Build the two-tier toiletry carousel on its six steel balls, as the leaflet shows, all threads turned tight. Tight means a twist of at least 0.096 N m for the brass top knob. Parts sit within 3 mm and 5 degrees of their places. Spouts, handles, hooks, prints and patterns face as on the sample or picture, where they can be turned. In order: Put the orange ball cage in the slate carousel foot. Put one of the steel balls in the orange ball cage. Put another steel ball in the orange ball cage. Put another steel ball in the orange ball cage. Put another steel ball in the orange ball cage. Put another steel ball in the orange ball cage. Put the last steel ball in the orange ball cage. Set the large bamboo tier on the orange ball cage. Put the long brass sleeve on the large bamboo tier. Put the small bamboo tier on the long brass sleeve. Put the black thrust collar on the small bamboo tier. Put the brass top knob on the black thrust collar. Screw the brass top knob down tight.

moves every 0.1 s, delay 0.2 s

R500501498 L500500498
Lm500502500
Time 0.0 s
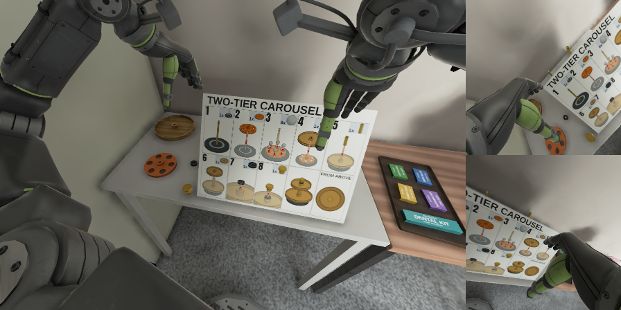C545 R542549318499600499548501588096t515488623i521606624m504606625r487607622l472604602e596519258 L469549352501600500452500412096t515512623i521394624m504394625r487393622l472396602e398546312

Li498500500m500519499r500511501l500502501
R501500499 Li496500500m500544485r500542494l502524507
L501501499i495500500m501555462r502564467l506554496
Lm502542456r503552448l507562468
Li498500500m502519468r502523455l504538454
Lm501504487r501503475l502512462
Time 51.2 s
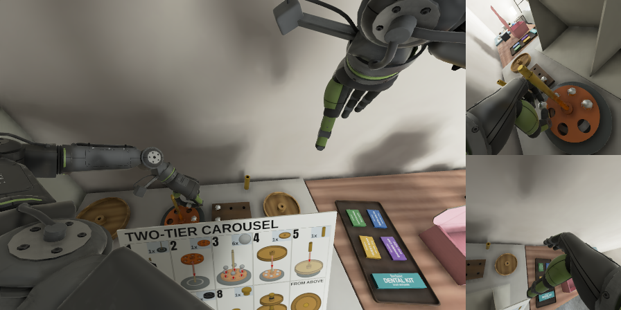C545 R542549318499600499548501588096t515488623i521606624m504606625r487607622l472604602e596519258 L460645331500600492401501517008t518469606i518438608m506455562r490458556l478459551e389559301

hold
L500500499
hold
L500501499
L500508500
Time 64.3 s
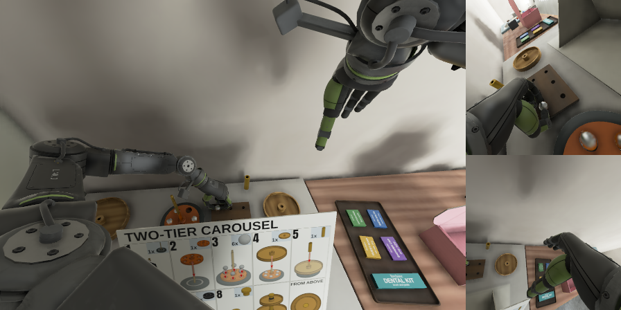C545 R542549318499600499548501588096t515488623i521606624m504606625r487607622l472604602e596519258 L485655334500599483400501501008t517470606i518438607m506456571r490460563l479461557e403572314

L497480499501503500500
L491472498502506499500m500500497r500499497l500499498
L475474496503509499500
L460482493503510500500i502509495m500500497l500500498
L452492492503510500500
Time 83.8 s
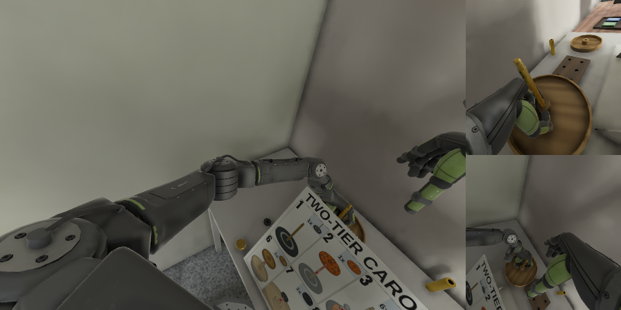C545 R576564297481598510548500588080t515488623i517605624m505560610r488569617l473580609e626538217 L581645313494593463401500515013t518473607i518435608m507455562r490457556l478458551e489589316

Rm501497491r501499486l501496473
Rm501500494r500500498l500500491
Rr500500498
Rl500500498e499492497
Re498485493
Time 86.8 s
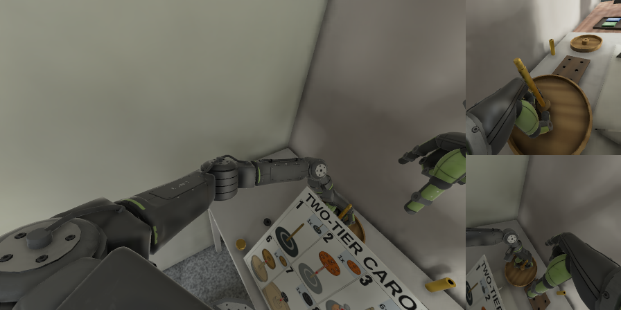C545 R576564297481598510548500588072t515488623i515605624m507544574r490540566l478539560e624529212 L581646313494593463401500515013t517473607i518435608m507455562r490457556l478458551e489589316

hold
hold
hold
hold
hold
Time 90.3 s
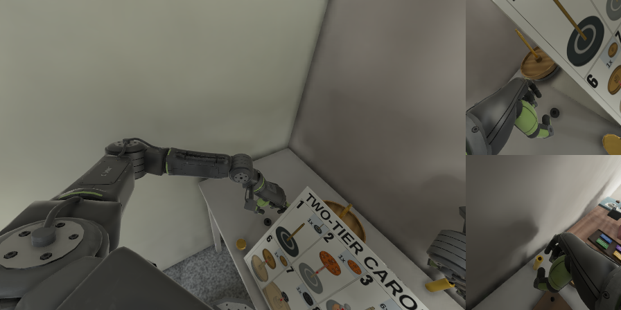C545 R636634275523593528578499438019t517523606i517571607m506544574r490540566l479539560e628558213 L531640322500600491400500498026t516481606i516425608m507456574r490460566l479461559e431583327

R505507498
R501502499
R499500499500500500500
hold
hold
hold
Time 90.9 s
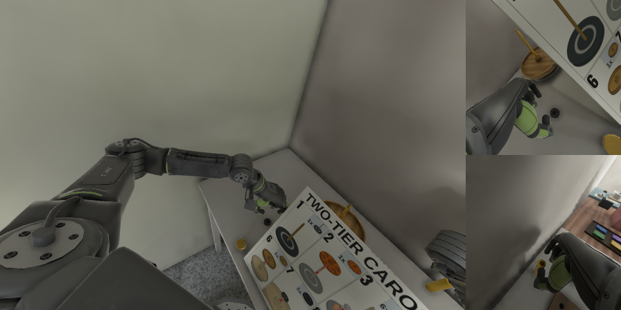C545 R640639273527593526570500429019t517523606i517571607m506544574r490540566l479539560e627561215 L531640322500600491400500498026t516481606i516425608m507456574r490460566l479461559e431583327

L499501500
hold
L499501500
L499501500501500500500
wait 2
R499510500
R499520500
R500527500
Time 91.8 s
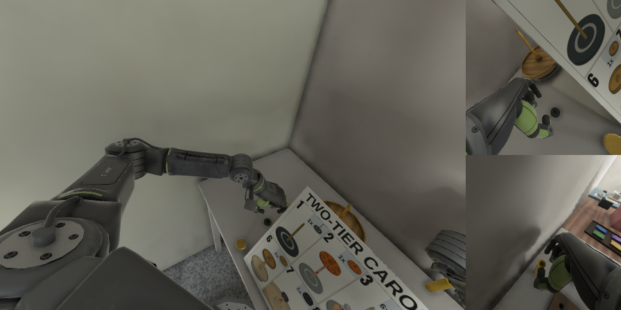C545 R640639273527593526570500428019t517523606i517571607m506544574r490540566l479539560e627561215 L530640322500600491400500498026t516481606i516425608m507456574r490460566l479461559e431583327

R500529500t501504500i501495500
R499525499
R498519500i500495500
R499511499t500502500i500495500 L499501499
Rt500502500i500495500
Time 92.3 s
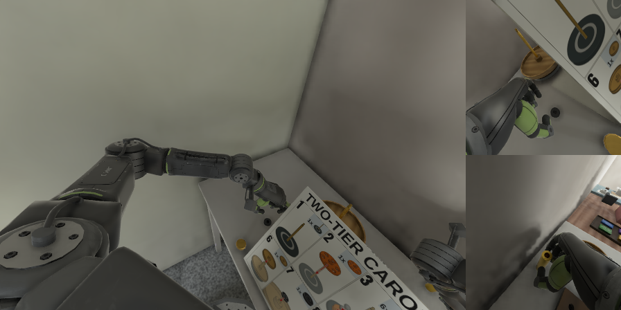C545 R640652273527593526570500428015t517526606i518567607m506544574r490540566l479539560e626567218 L530640322500600492400500498026t516481606i516425608m507456574r490460566l479461559e431583326

Rt500502500i500495500
Rt500503500i500495500
R499501500t500500501i500499500
Rt501504499i501496498m500500499r500500499l500500499
Rt501508496i502492495m500500497r500500497l501500497
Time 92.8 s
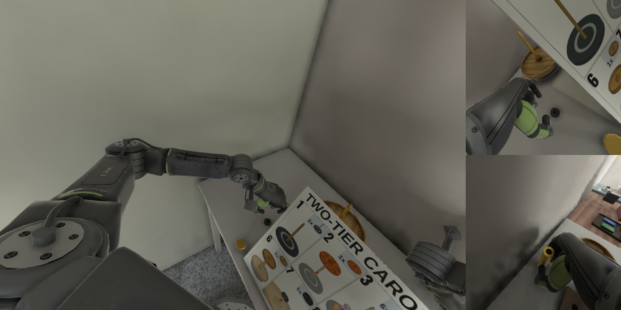C545 R640654273527593526570500428009t517529606i518562608m506544574r490540566l479539560e625569219 L530640322500600492400500498026t516481606i516425608m507456574r490460566l479461559e431583327

Rt501512494i502489493
Ri502489494m500500497r500500497
R500499499t501512495i502487494m500500497r500500497l501500497
R500495499m500500497
R499490500t501512494m500500497r500500497
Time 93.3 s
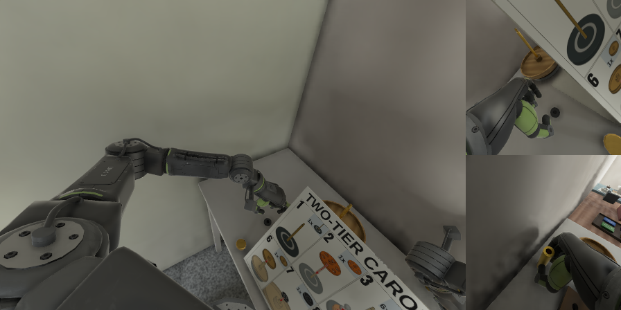C545 R640655273527593526570500428008t518530606i518562608m506544571r490540563l479539557e625569219 L531640322500600491400500498026t516481606i516425608m507456574r490460566l479461559e431583326

R498479500500496500500m500500497r500500497l500500498
R495469499500491500500e505481487
R486468498500487499500m500500497r500501497l500501498e505481484
R476471499500483499500e504484484
R470474503500481500500
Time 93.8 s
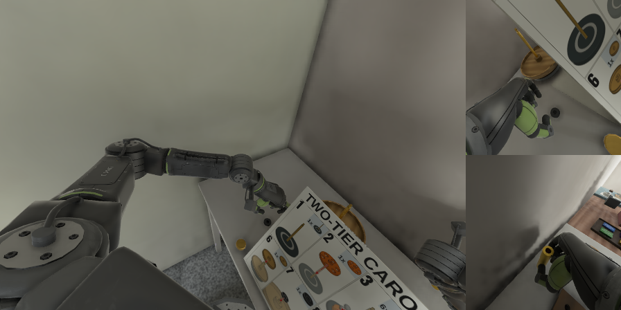C545 R639646273525593528574500433007t518530607i518562609m506544566r491540559l479539553e626564215 L530640322500600491400500498026t516481606i516425608m507456574r490460566l479461559e431583326

R468475506500481500500m500501498r499501499l500501499
R472477510500482500500
R477478513500482500500
R480476517500481500500r500502499l500501499
R482473520500481500500
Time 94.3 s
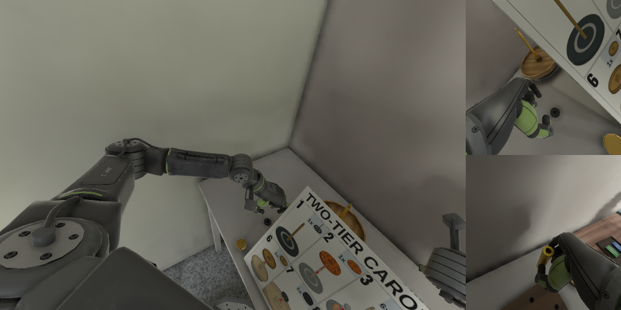C545 R626633275516593534591500458008t518530607i518562609m506544563r490541557l479540552e628558210 L530640322500600492400500498026t516481606i516425608m507456574r490460566l479461559e431583327

R482472521500481500500
R482472520500481500500
R482474517500481500500
R483477514501481500500e499486496
R484480511501482500500
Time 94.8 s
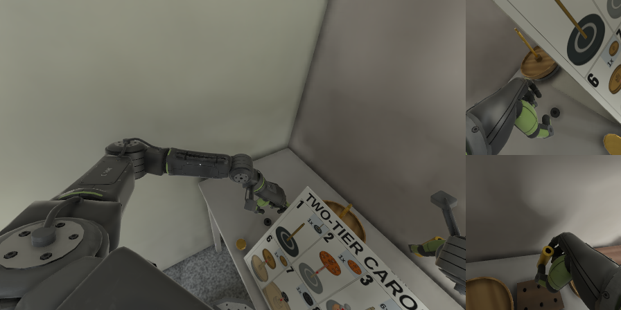C545 R614617287502593537600500496008t518530607i518562609m506545563r490543556l478542551e628552209 L531640322500600491400500498026t516481606i516425608m507456574r490460566l479461559e431583327

R485484509500482500500
R485488509500481500500
R485490510500481500500
R484492511500482500500
R483493513500482500500
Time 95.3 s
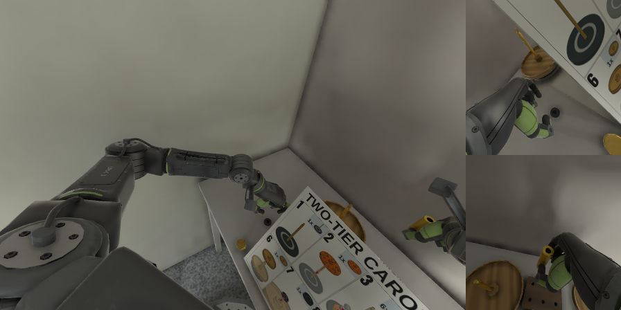C545 R605607293488593535595500531008t518530607i518562609m506545563r490543556l478542551e628547206 L531640322500600491400500498026t516481606i516425608m507456574r490460566l479461559e431583327

R481494514500481500500
R480494516500481500500
R478495518500481500500
R477496519500482500500e498493517
R476497519501482501500e497492518
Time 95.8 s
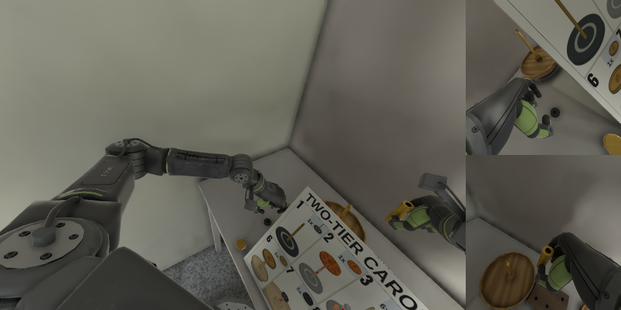C545 R597604300478593529580500560008t518530607i518562609m506545563r490543556l478542551e628545207 L531640322500600491400500498026t516481606i516425608m507456574r490460566l479461559e431583327

R477499519501481500500
R481501516500481500500
R485504512500483500500
R490508507500488500500
R493510504500493500500
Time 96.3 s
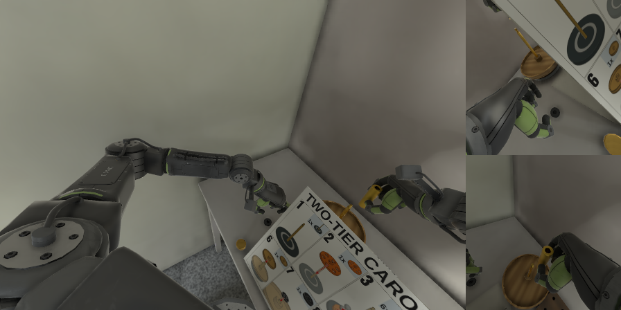C545 R584603311468593519551501586008t518530607i518562609m506545563r490543556l478542551e627543216 L531640322500600491400500498026t516481606i516425608m507456574r490460566l479461559e431583326

R496507501
R498503500501499500500
hold
hold
hold
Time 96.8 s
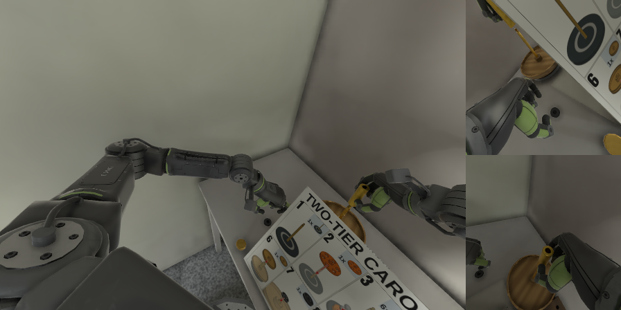C545 R580606313466593515540500592008t518530607i518562609m506545563r490543556l478542551e626544219 L530640322500600491400500498026t516481606i516425608m507456574r490460566l479461559e431583326

hold
R501502499501500502500
R502504498502500503500
R501508498502500502500t500512494i503486492
R499512499
R499514500
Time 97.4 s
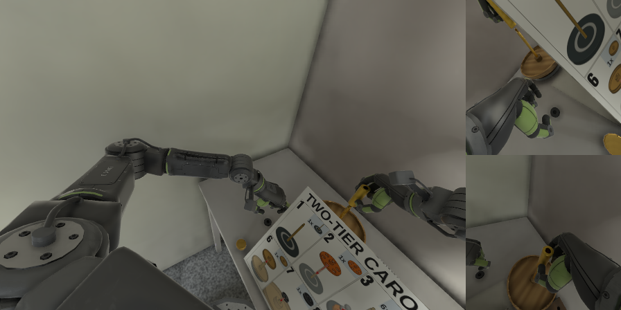C545 R581607313464592516540500592008t518530607i518562609m506545563r490543556l478542551e627545218 L531640322500600491400500498026t516481606i516425608m507456574r490460566l479461559e431583326

R499515500
R499520499
R499526499
R499534499e499516507 Le501498501
R500541499e498521507
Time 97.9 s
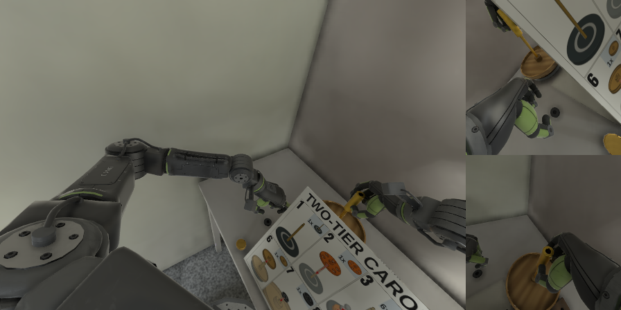C545 R581615313463591517540499592008t517531607i519562609m506545563r490543556l478542551e627550219 L531640322500600492400500498026t516481606i516425608m507456574r490460566l479461559e431583326

R500539499e498520506
R500532499
R499522499
R499514499
R499507499
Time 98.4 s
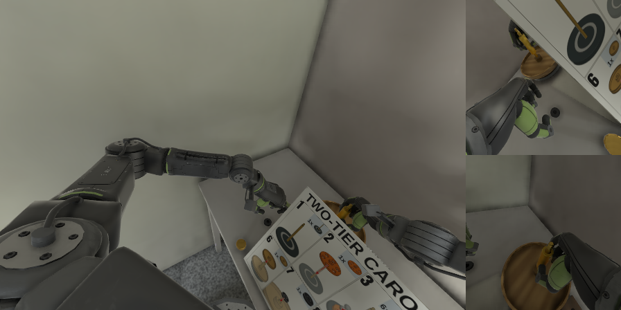C545 R581634313463591517540500592008t517531607i519561609m506545563r490543556l478542551e626560222 L531640322500600491400500498026t516481606i516425608m507456574r490460566l479461559e431582326

hold
hold
Rt501509495i501490494
R500500500500499500500t500503498i500496498
Rt500499500i500501500
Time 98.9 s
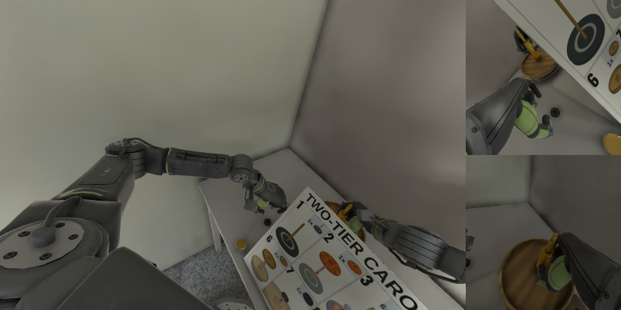C545 R581638313463591517540499592008t517531607i519561609m506545563r490543556l478542551e625563222 L531640322500600492400500498026t516481606i516425608m507456574r490460566l479461559e431582326

R500498499501501500500
R503489498t500496501i501503500
R506480496500502500500t500495500i500506500m500500501
R511478492498507500500t498487499i498513499m500499505r500499502l500499501
R515482489496514500500t499490500i498510499m500498507r500498506l500498505
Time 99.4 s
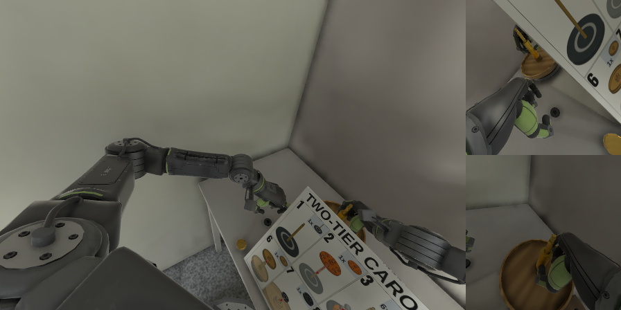C545 R581636313463591518540499592010t517529607i519563609m506545563r490543556l478542551e626562222 L531640322500600491400500498026t516481606i516425608m507456574r490460566l479461559e431582326

R516488488496517501500t500495499i498506499m500498508r500498504l500499504
R515492487496518501500m500500506r500498507l501499506
R514497486496519501500m500501504e501496494
R513500486497518501500r500499505l501499504e501496495
R514503484497518501500l500500502
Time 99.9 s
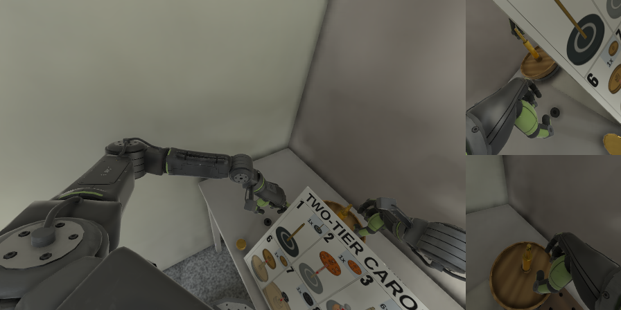C545 R589627308467592521561504579026t516518607i517575608m506543572r490541561l478540555e627558215 L531640322500600491400500498026t516481606i516425608m507456574r490460566l479461559e431582327

R514504482496518500500m500500501
R515504480497519500500
R516506477497519500500
R517508475497519500500
R517508475497518500500
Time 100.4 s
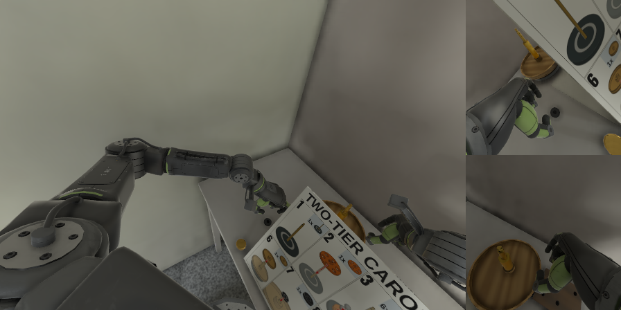C545 R598628299474593526584509553026t517519606i516575608m506544574r490540566l479539559e628558211 L531640322500600491400500498026t516481606i516425608m507456574r490460566l479461559e431582327

R516509476498518500500
R515508477498518500500
R513508478497518500500
R513508478497519500500
R513509477497519500500
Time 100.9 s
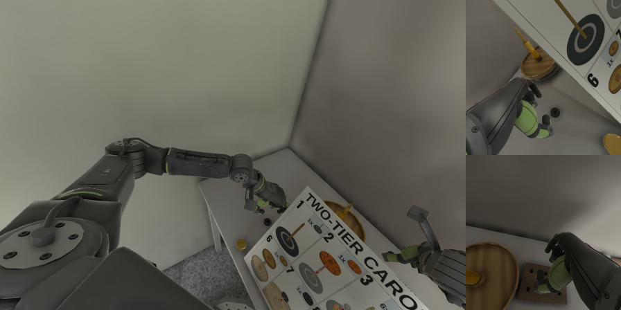C545 R608632287483594529597511520026t517519606i516575608m506544574r490540566l479539559e628560205 L531640322500600492400500498026t516481606i516425608m507456574r490460566l479461559e431582327

R514509476497519499500
R514509474498518499500
R514510472498518499500e500499491
R515510470498519499500
R515510471498519498500
